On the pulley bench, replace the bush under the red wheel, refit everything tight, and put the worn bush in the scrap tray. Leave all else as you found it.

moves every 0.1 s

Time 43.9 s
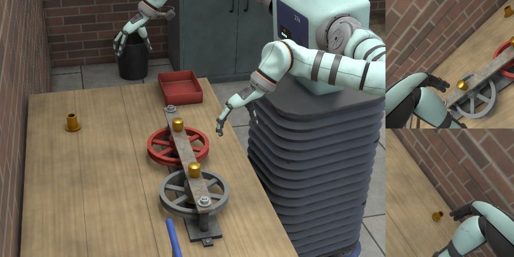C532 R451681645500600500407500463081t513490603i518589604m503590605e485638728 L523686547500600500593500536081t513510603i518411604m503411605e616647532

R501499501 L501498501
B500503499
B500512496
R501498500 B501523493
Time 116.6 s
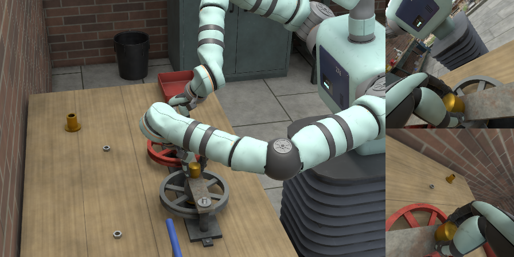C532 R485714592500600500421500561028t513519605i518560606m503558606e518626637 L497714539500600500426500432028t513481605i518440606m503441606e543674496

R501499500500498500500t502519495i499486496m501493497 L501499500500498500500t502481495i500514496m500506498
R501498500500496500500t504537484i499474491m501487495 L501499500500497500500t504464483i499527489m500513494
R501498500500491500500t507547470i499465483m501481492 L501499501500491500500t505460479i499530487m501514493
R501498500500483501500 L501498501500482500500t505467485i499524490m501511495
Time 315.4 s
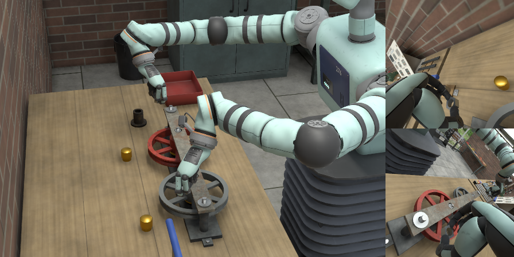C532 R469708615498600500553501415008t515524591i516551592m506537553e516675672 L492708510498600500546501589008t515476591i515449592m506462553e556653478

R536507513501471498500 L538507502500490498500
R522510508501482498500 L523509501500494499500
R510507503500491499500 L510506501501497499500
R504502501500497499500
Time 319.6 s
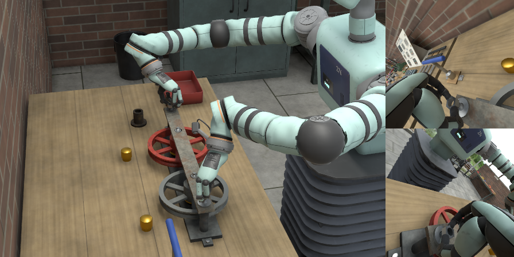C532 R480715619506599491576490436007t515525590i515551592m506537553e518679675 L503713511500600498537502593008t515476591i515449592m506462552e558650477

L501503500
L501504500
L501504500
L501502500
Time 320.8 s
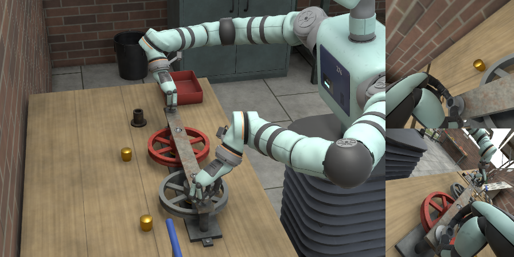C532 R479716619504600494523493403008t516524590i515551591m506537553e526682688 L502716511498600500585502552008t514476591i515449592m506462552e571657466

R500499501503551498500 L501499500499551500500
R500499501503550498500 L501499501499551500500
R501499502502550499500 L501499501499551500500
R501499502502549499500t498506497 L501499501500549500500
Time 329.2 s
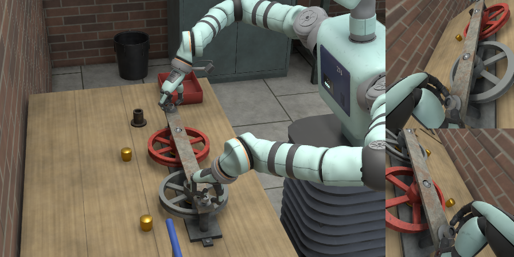C532 R480716620500600501434501425016t514520590i514559592m506537562e533666700 L503716511502600499592498460015t514480590i514441591m506463561e582654461

R500498500499452500500 L500498500500452501500
R500499500500449500500 L500498500500448501500
R500499500500446500500 L500498500500445501500
R501498500500445500500 L500498500499444501500
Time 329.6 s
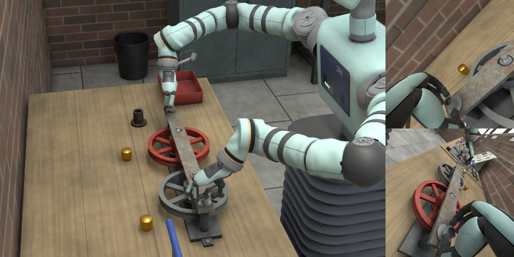C532 R479716620500600500506500400016t514520590i514559592m506537562e529671695 L503716511500600501593499537016t514481590i514441591m506464562e576654464

R501498500500444500500 L500498500499444500500e457494527
R501498499500444500500 L500498500499445500500
R502498499500448500500 L501498500499448499500
R502498500501468500500 L502498500499467499500
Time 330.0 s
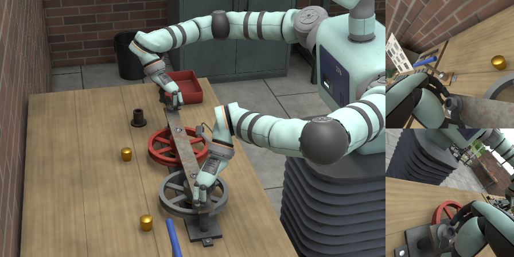C532 R479716620500600498574499433016t514520590i514559592m506537562e519673679 L502716511499600501541499591016t514481590i514441591m506464562e559650476

L502497500
R502498500501498501500
R502498500
R501498500501500500500
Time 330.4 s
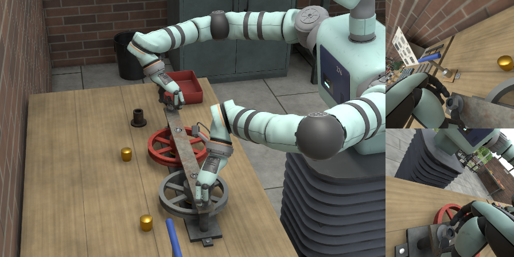C532 R480716620500600499577500436016t514520590i514559592m506537562e517672677 L503716511500600500538500593016t514481590i514441591m506464562e557648478

R501499500
hold
hold
R502498500500501500500t501505500i501495500 Lt500495500i500504500
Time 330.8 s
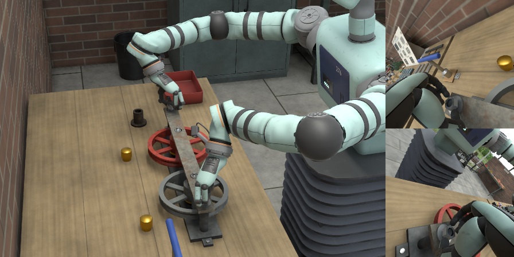C532 R479716620500600500577500436016t514520590i514559592m506537562e517672676 L503716511500600500538500593016t514481590i514441591m506464562e557648478

R502498500500502500500 L501499500500502500500
R501498500500504500500i501495500 L501499500500505500500i500504500
R501499500500508500500i500496500 L501499500500507500500i500504500
R501499500500516500500t499500500i500497499 L501498500500515500500t500498500
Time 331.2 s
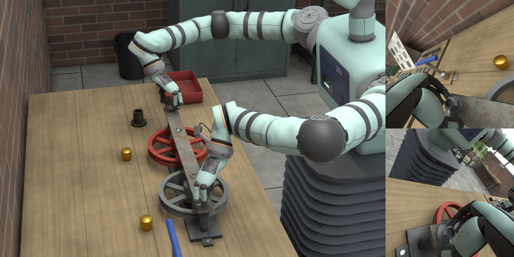C532 R479716620500600500570500428009t515524590i515554592m506537562e518673678 L503716511500600500546500589009t514476590i515446591m506464562e558649477

R502498500500525500500t501509496i502489494m500500498 L502498500500525500500t500501500i500502500
R502498500500538501500t502520489i504481487m500500497 L502499500500539501500t501489495i502511494m500500499
R501499500500550501500t504526484i506477482 L502499500501550501500t502479488i504520486m500500497
R502498500500554500500t503524485i505478483m500500497 L502499499501554500500t504474484i506524482e539506475
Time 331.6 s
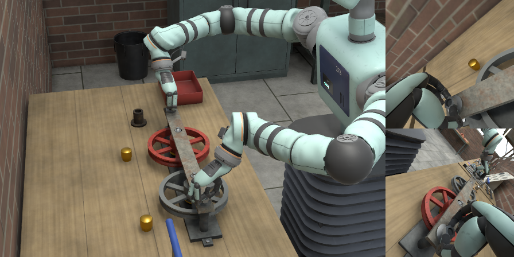C532 R479716620500600501514501401007t515525590i515553591m506537560e525673690 L503716511501600500589499545007t514475590i515447591m506463560e570654467

R502498501499555500500t503524485i505477484m500500497 L501498499500555500500t504476485i506523483m500500497
R502499500499553501500t502522486i505478485 L502499500500554500500t504475484i505524483m500500497
R502499500499551501500t501519489i504480488m500500497 L502499499501552501500t504477486i505523485
R503499500499550500500t501516491i504483490 L501499499501550501500t503479487i505521486m500500497
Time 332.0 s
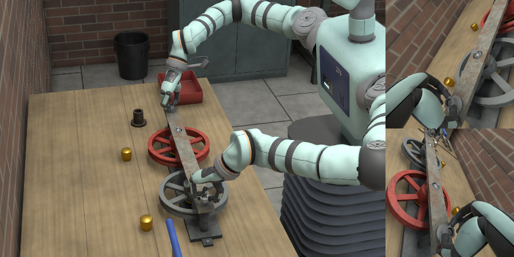C532 R479716620500600501447501415007t516526590i515553592m506537557e532666700 L503716511501600499597499475006t514474591i515446591m506463557e582654461

R503499500500549500500t500513493i503485492m500500498 L500499499500547501500t503482489i504519488
R502499499500550500500t500509495i502488494m500500498 L500499498500548500500t502486492i503516491m500500497e492519502
R502499499499553500500t500506497i502491496m500500498 L500499499501552500500t502489494i503513494
R502499499500555501500t499505497i501492496 L501499500502555500500t501492495i502511494
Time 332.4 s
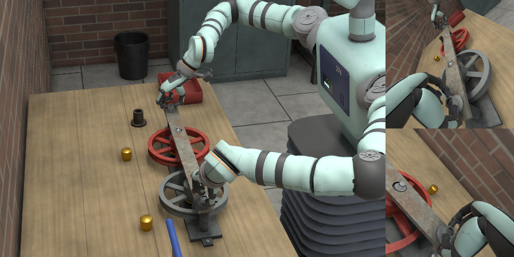C532 R479716620501600499401501485007t515526590i515553592m506537554e529666696 L502716511500600499545499411006t514473590i518447592m506463554e579660462

R502499500501555501500t499504498i501493497m500501498 L502498500501556500500t501494496i500510495m500499499
R502499500500555500500t500506497i502491496e473491458 L502498500501556500500t501495497i498509496
R502498500501556500500t500509496i502489494 L502498501500555499500t502493497i500511495m500499499
R502498499502543501500t500510496i502487494 L501498500500543500500t501491496i501513493
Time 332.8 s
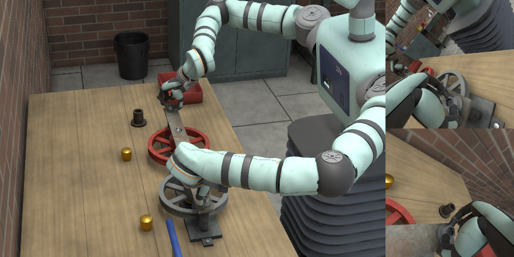C532 R479716620501600499417501555008t515526590i515553592m506538552e518662679 L502716511500600500474500404007t515474590i515446592m506462553e564666471

R501497499502520501500t500511495i502487493 L501498500500521500500
hold
R502498500500501500500
Rt501509496i503488494
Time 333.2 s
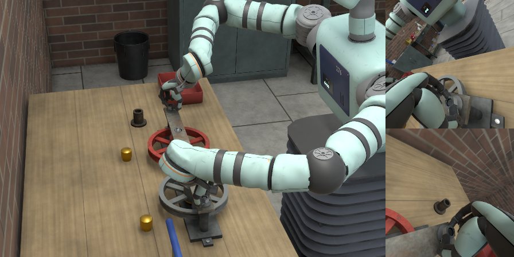C532 R479716620500600500428500569008t515526590i515553592m506538552e516659674 L502716511499600500456500410007t515474590i515446592m506462553e560667475

Ri502489494
Rt500505498i501494497 Lt500495498i501507497
R501498499500498500500t499500500i499500500 L501498499500499499500t500499500i500501500
R502498499500496500500t500499500i500501500 L501498499500496499500t500501500i500499500
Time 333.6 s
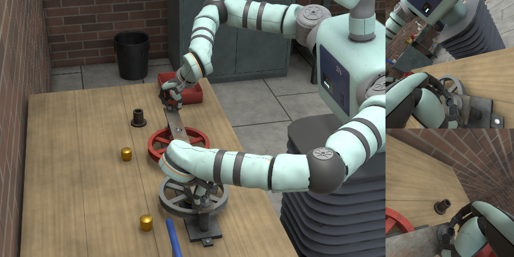C532 R479716620500600500427500568008t515525590i515554592m506538552e516659675 L502716511500600500457500410007t515474590i514446592m506462553e560667475

R502498500500495500500t500498500i500502500 L501498500500494500500t500502500i500498500
R501498500500489500500t500497500i500502500 L501499500500489500500t500503500i500498499
R501499500500480500500t499497500i499503500 L501499500500480500500t500504500i500498500
R501499500500468500500t499496500i499505499m500499504 L502498500500468500500t499504500i499496500e522496483
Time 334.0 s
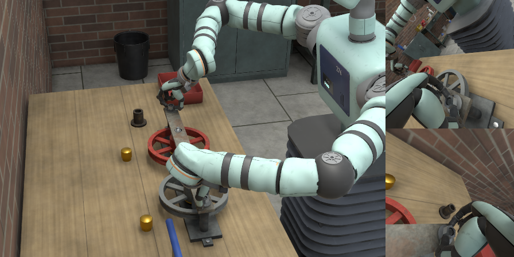C532 R479716619500600500413500549013t515522590i514557592m506538552e518662679 L502716511500600500480499402012t514477590i514443592m506462553e564667472

R502499500500456500500i499504499m500498506 L502498500500455500500
R502499501500448500500i500502499m500498506 L502498500500447500500t500502500
R501498501500445500500m500500506 L502498500501445500500m500501503
R501498501499446501500 L502499501501446500500m500501506
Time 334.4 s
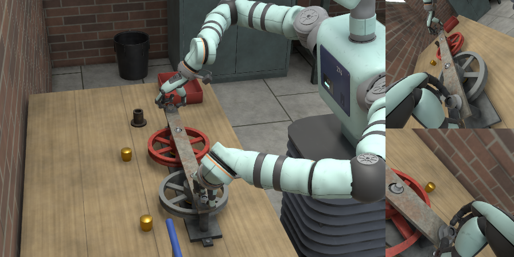C532 R480716619501600501404501474016t514520590i514560591m506536560e527667694 L503717511501600499555499417015t514479590i514440592m506463554e578662463

R500499501499449500500m500501503 L501499501500449500500i500501499m500502506
R500499502499451500500 L501498501500452501500t500501500m500501506
R500499501499452500500 L501499501501453501500m500500504
R500498500499452500500 L501499501501452500500
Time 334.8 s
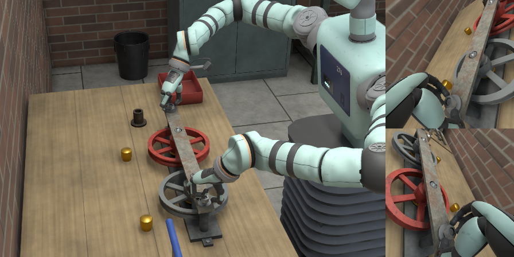C532 R480716620500600501447501415016t514520590i514560591m506537562e533666700 L503717511501600500597499475015t514480590i514441591m506464561e583655461

R500498500499449499500 L500498500500449501500m500499502
R500499500500446499500 L500498500499445501500e470500514
R501499500500445500500 L500498500499444500500
R501498499499444500500 L500498500499444500500
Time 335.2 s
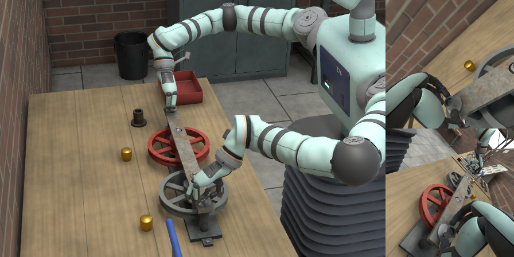C532 R479716620500600500524500403016t514520590i514560591m506537562e526672692 L503717511501600501585499553016t514480590i514441591m506463562e572654466

R501498499500444500500 L500498500499444500500
R502498499500447500500 L501498500499447500500
R502498500501465500500 L502497500499465500500
R502498500501487501500
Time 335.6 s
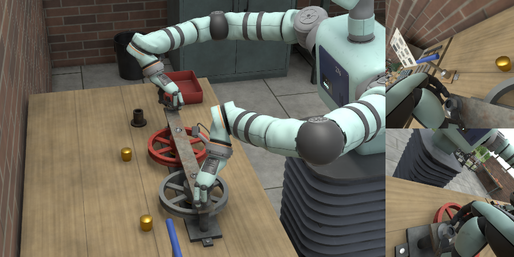C532 R479717620500600499576499435016t514520590i514560591m506537562e517673677 L502716511499600500538500593016t514480590i514441591m506463562e558650477

hold
hold
R501498500501501500500t500502500i500498500 Lt500498500i500502500
R500499500501502500500t501505500i501495500 L500500500500502499500t500496500i500504500
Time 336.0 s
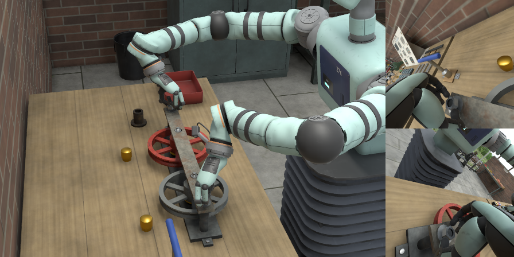C532 R479716620500600500576500435015t514520590i514559591m506537562e517673677 L503716511500600500538500592015t514480590i514442591m506463562e557650478

R501499500500504500500 L500499500500504500500i500504500
R501499500500507500500i500495500 L501498500500507500500t500496500i500504500
R501498500500516500500 L502499500500516500500i500504500
R502498500500526500500i500498500 L502499500500526500500
